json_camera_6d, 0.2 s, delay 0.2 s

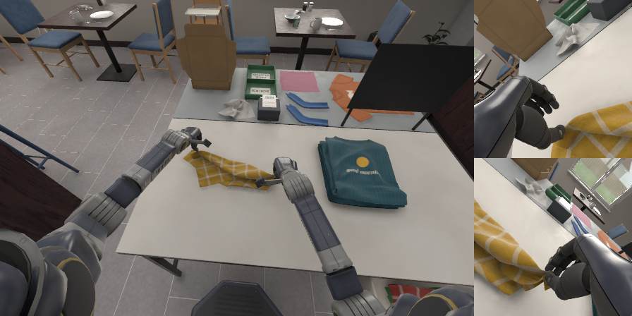R 157 65 781, 1 41 91, 2 -91 41, 0, tips 15 44 121, 21 56 125, 4 57 124, -13 53 122, -28 55 109. L -178 -59 895, 2 46 89, -11 89 -45, 27, tips 15 -26 124, 21 -68 125, 4 -68 125, -12 -68 122, -28 -70 109. Base. Head 5 52. Camera 1560, 0 -61 -79
{"right": {"position": [0.157, 0.065, 0.781], "rotation": [-1.000, -0.013, 0.012, 0.016, -0.914, 0.406], "gripper": 0.000, "thumb": [0.015, 0.044, 0.121], "index": [0.021, 0.056, 0.125], "middle": [0.004, 0.057, 0.124], "ring": [-0.013, 0.053, 0.122], "little": [-0.028, 0.055, 0.109]}, "left": {"position": [-0.178, -0.059, 0.895], "rotation": [0.994, 0.087, -0.069, -0.109, 0.885, -0.452], "gripper": 0.027, "thumb": [0.015, -0.026, 0.124], "index": [0.021, -0.068, 0.125], "middle": [0.004, -0.068, 0.125], "ring": [-0.012, -0.068, 0.122], "little": [-0.028, -0.070, 0.109]}, "base": [0.000, 0.000, 0.000], "head": [0.087, 0.907]}

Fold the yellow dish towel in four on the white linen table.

{"right": {"position": [0.157, 0.065, 0.780], "rotation": [-1.000, -0.013, 0.012, 0.016, -0.914, 0.406], "gripper": 0.000, "thumb": [0.017, 0.056, 0.116], "index": [0.020, 0.046, 0.121], "middle": [0.004, 0.053, 0.122], "ring": [-0.013, 0.053, 0.122], "little": [-0.028, 0.055, 0.109]}, "left": {"position": [-0.171, -0.037, 0.864], "rotation": [1.000, -0.019, 0.009, 0.021, 0.861, -0.509], "gripper": 0.032, "thumb": [0.015, -0.024, 0.124], "index": [0.021, -0.070, 0.125], "middle": [0.004, -0.070, 0.125], "ring": [-0.012, -0.070, 0.122], "little": [-0.028, -0.072, 0.109]}, "base": [0.000, 0.000, 0.000], "head": [0.086, 0.907]}
